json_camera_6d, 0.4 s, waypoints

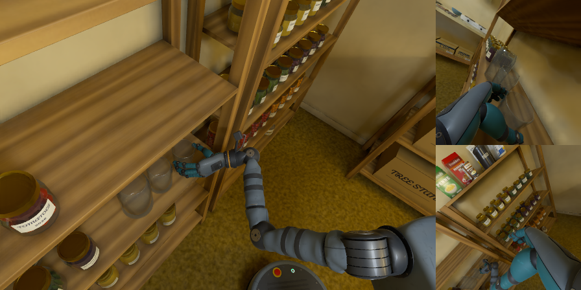R 577 -115 559, -96 18 20, 3 -66 75, 96, tips 15 -12 123, 21 106 124, 4 106 125, -13 107 122, -28 104 102. L -110 34 919, -82 -31 49, 56 -63 54, 86, tips 15 4 124, 21 -97 125, 4 -97 125, -12 -98 121, -28 -98 106. Camera 1708, 14 -57 -81
{"right": {"position": [0.577, -0.115, 0.559], "rotation": [-0.271, -0.730, -0.627, 0.034, -0.658, 0.752], "gripper": 0.096, "thumb": [0.015, -0.012, 0.123], "index": [0.021, 0.106, 0.124], "middle": [0.004, 0.106, 0.125], "ring": [-0.013, 0.107, 0.122], "little": [-0.028, 0.104, 0.102]}, "left": {"position": [-0.110, 0.034, 0.919], "rotation": [-0.144, -0.715, -0.684, 0.559, -0.629, 0.540], "gripper": 0.086, "thumb": [0.015, 0.004, 0.124], "index": [0.021, -0.097, 0.125], "middle": [0.004, -0.097, 0.125], "ring": [-0.012, -0.098, 0.121], "little": [-0.028, -0.098, 0.106]}}

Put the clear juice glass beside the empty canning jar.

{"right": {"position": [0.578, -0.115, 0.559], "rotation": [-0.270, -0.730, -0.628, 0.034, -0.659, 0.752], "gripper": 0.096, "thumb": [0.015, -0.012, 0.123], "index": [0.021, 0.106, 0.124], "middle": [0.004, 0.106, 0.125], "ring": [-0.013, 0.107, 0.122], "little": [-0.028, 0.104, 0.102]}, "left": {"position": [-0.022, 0.109, 0.911], "rotation": [-0.250, -0.838, -0.485, 0.734, -0.491, 0.470], "gripper": 0.086, "thumb": [0.015, 0.003, 0.124], "index": [0.021, -0.098, 0.125], "middle": [0.004, -0.097, 0.125], "ring": [-0.012, -0.097, 0.121], "little": [-0.028, -0.098, 0.106]}}
